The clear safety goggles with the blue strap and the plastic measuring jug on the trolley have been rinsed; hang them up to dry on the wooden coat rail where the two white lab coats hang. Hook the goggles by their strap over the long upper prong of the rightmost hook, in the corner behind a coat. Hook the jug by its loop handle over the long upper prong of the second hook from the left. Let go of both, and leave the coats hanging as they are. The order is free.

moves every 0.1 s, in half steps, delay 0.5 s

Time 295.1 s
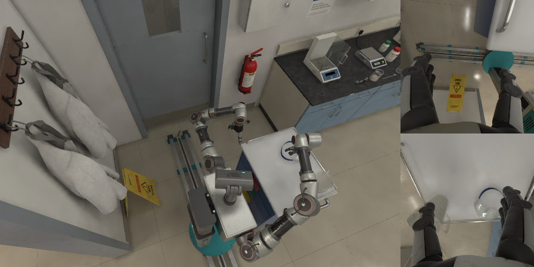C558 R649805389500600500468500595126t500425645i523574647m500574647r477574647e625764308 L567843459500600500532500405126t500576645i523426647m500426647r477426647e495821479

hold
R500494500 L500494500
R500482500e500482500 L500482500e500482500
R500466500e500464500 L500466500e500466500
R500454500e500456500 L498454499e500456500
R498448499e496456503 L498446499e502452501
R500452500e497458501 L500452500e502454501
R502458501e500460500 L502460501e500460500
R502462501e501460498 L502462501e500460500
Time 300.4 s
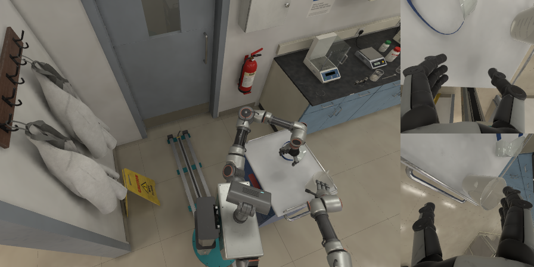C558 R667811333525586545540449576126t500425645i523574647m500574647r477574647e625740229 L646823398508599491541488410077t500550645i523455647m500455647r477455647e573776452

R501520503527522513500 L533506505503482499500
R504518502529522514500 L532506507503482499500
R506518501529522514500 L530508508504482500500
R506516501526522515500 L528508512504484500500e519500489
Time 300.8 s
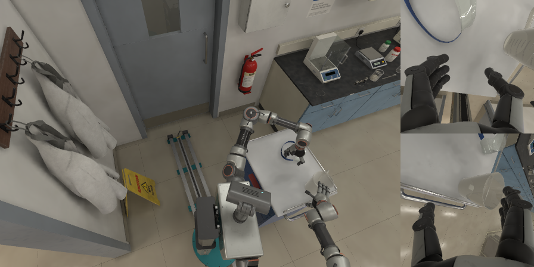C558 R667816334528577558555438556126t500425645i523574647m500574647r477574647e624739226 L655824398510599493553489416070t500544645i523457647m500457647r477457647e580772449

R505514503526522515500 L527508513504484500500
R504512504526522515500 L526508515504482500500
R505512503525522517500 L526508515505484498500
R505514503523522516500 L525510517505484498500
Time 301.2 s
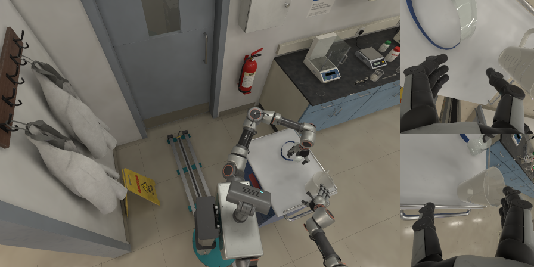C558 R667820335530567568570436532126t500425645i523574647m500574647r477574647e631751217 L662826399511599497565490424074t500547645i523455647m500455647r477455647e585770446

R505512503523522516500 L522508518504484500500
R504510504522524518500 L522508520504484500500
R504510504522524518500 L521510521507484499500
R504510504522524518500e506564501 L521510521507484499500e512482484
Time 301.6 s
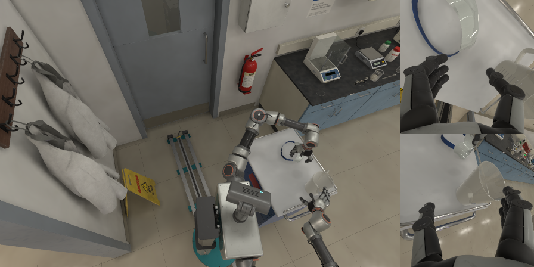C558 R668823336535558574581441508126t500425645i523574647m500574647r477574647e639773209 L668828403510599501574493433074t500547645i523455647m500455647r477455647e589769443

R505510503521524517500 L521508521507484499500
R504508502520524519500 L519508521507484499500
R504508504520524519500 L518510522507484499500
R504508504520524519500 L519510525505484498500
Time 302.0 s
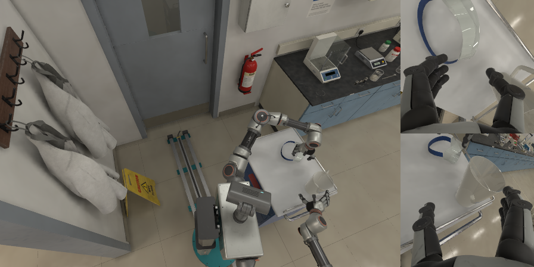C558 R670825336541550576587454484126t500425645i523574647m500574647r477574647e642791207 L673830407510599506582495442074t500547645i523455647m500455647r477455647e593768441

R504506504520524519500 L519510525505484498500
R504504504518524518500e496568525 L517510524507486499500
R505504503514522516500e493576528 L513508522506488501500
R505506503513520515500e491570527 L513506520506490501500
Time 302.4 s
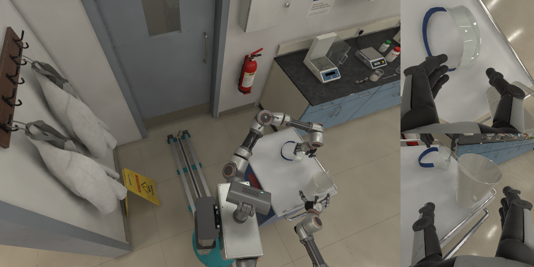C558 R671827337548545575588471461126t500425645i523574647m500574647r477574647e643804208 L677832412509599513588498453074t500547645i523455647m500455647r477455647e596765437

R503504504510514512500e493552523 L510506516505492498500
R502502501505510507500 L506504510503494499500
Re496518512 L503502504
R500500500502502501500 L500500500
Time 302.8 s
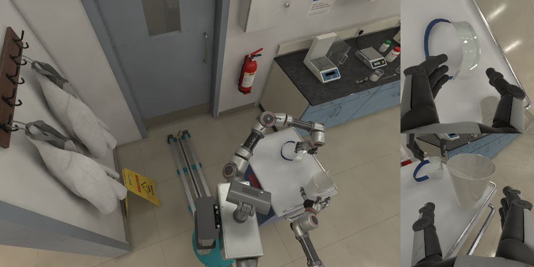C558 R672828338555543572582490443126t500425645i523574647m500574647r477574647e643817212 L681834417508598518593500463074t500547645i523455647m500455647r477455647e599765435

hold
L500500500
R503500504 L502504501
R513500515499500497500e500510518 L503518508
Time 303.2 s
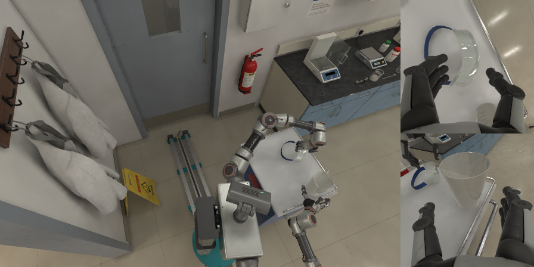C558 R673829338559543569576500435126t500425645i523574647m500574647r477574647e642828216 L683835421507598521595500468074t500547645i523455647m500455647r477455647e601766434

R526502529e500520536 L506534514
R541510547498498499500e503518548 L507546513
R553518560e506506559 L504552506
R547520554e505502549 L501548503
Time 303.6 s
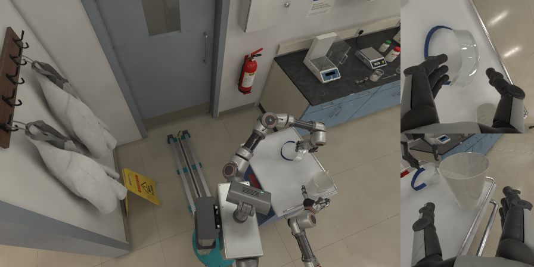C558 R673829338559543569576501435126t500425645i523574647m500574647r477574647e641830217 L683835421507598521595500468074t500547645i523455647m500455647r477455647e601765434

R535520542e501504538 L499542502
R528518529e500506531 L498530499
R523518525e498508526 L498522499
R517514520e499504520 L500512500
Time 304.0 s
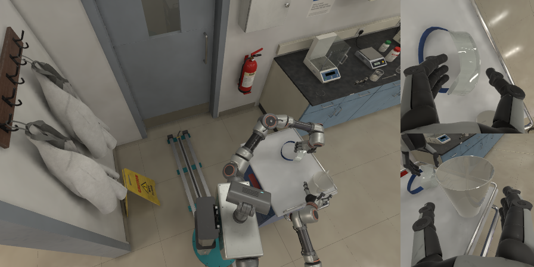C558 R680830346558543569576499435126t500425645i523574647m500574647r477574647e641832224 L684843423506598521595501468074t500547645i523455647m500455647r477455647e602768434

R513508515e500500513
R505504507
hold
hold
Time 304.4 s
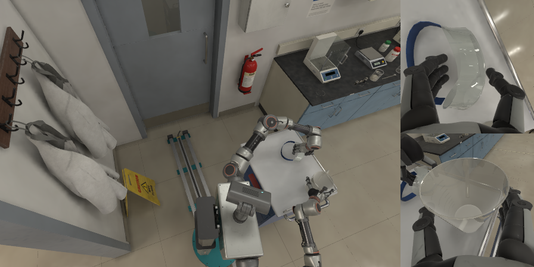C558 R688835355559543569576499435126t500425645i523574647m500574647r477574647e642833233 L684851423507598521595501468074t500547645i523455647m500455647r477455647e604772434

R500500500
Rt500503500i500497500m500497500r500497500 Lt500498500i500502500m500502500r500502500
Rt500505500i500495500m500495500r500495500 Lt500496500i500505500m500505500r500505500
hold
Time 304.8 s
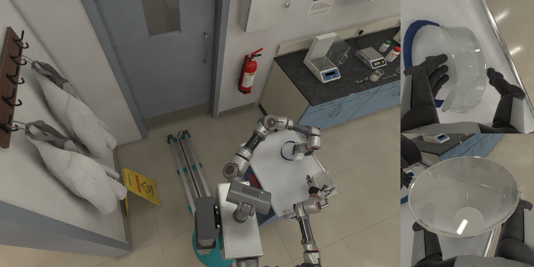C558 R690836358559543569576499435126t500425645i523574647m500574647r477574647e642833237 L684852423507598521595501468074t500547645i523455647m500455647r477455647e604773435

Rt500504500i500496500m500496500r500496500 Lt500496500i500505500m500505500r500505500
Rt500503500i500496500m500496500r500496500 Lt500496500i500505500m500505500r500505500
Rt500503500i500496500m500496500r500496500 Lt500496500i500505500m500505500r500505500
Rt500503500i500496500m500496500r500496500 Lt500495500i500505500m500505500r500505500
Rt500503500i500496500m500496500r500496500 Lt500495500i500505500m500505500r500505500
Rt500503500i500496500m500496500r500496500 Lt500495500i500505500m500505500r500505500
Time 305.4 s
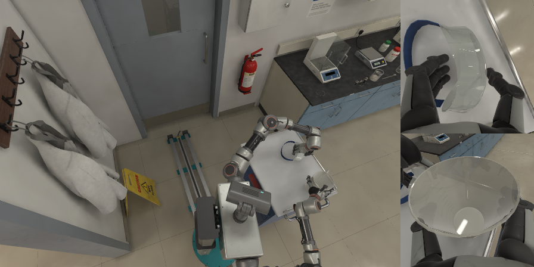C558 R690836358559543569576499435122t500429645i523569647m500569647r477569647e642833237 L684852423507598521595501468068t500545645i523458647m500458647r477458647e604773435

Rt500498500i500501500m500496500r500496500 Lt500495500i500505500m500505500r500505500
Rm500502500r500496500 Lt500495500i500506500m500506500r500506500
Rm500502500r500496500 Lt500495500i500506500m500506500r500506500
Rr500496500 Lt500499500i500501500m500506500r500506500
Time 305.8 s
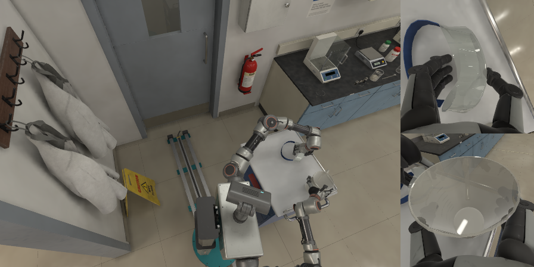C558 R690836358559543569576499435114t500432645i523564647m500564647r477564647e642833237 L684852423507598521595500468059t500541645i523464647m500464647r477464647e604773435

Rt500507501i500498500m500497500r500499500 Lm500506500r500501500
Rt500517502i500493501m500492501r500495501 Lm500506499
Rt500526503i500488502m500488502r500490501 Lm500506499
Rt500525503i500489502m500487502r500486502 Lm500506499
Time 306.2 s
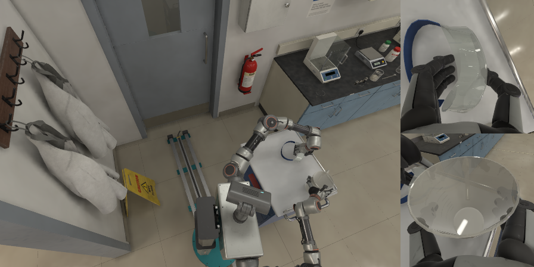C558 R690836358559543569576499435113t500431645i523564647m500562647r477560647e642833237 L684852423507598521595501468049t500536645i523469647m500469647r477469647e604773435

Rt500524502i500488502m500486502r500484502 Lm500504500
Rr500484501 Lt500495499i500503499m500501500r500504499
Lt500486497i500508498m500504499r500508498
Lt500478494i500511497m500508497r500512497
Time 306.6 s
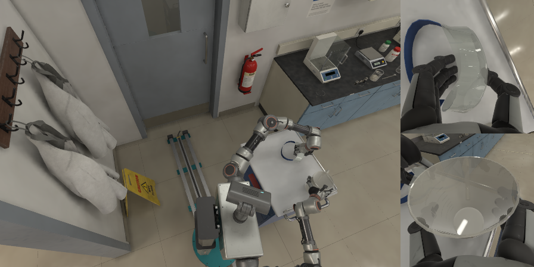C558 R690836358559543569576499435110t500434645i523563647m500562647r477559647e642833237 L684852423507598521595501468042t500536646i523469647m500476647r477471647e604773435

Lt500476493i500512497m500510496r500512497
Li500512497m500511496r500513496
Lm500511497r500513497
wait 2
R500484500 L500486500
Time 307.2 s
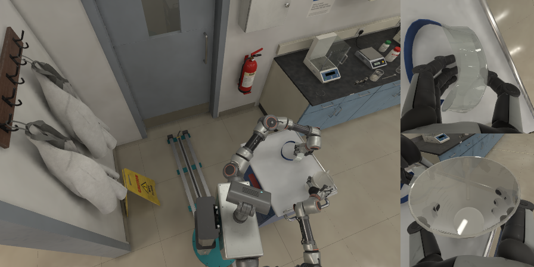C558 R690836358559543569576499435108t500435645i523561647m500561647r477559647e642833237 L684852423507598521595501468037t500534645i523471646m500479646r477472647e604773435

R500464500 L497470501
R499444497 L495452502
R498428495e515450496 L492440503502502501500
R498410490504496497500e517440488 L484424505504512502500
R496398485506490496500e514440480 L476414508504522502500
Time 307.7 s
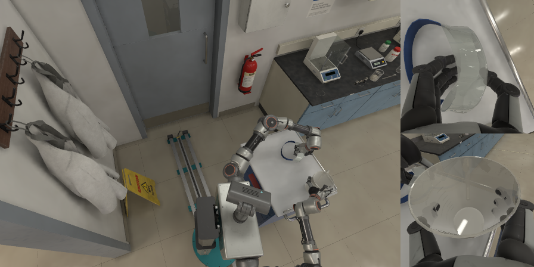C558 R690836358559543569576499435108t500435645i523561647m500561647r477559647e642833237 L684852423506598521595501468036t500533645i523471646m500480646r477472647e604773435

R495394482508488497500e511444474 L471410510505528503500
R495392479509488496500e508444470 L463412511507532504500
R496394476509488496500e505448471 L458414513508532502500
R495396473510488498500e503446468 L454414511511532501500
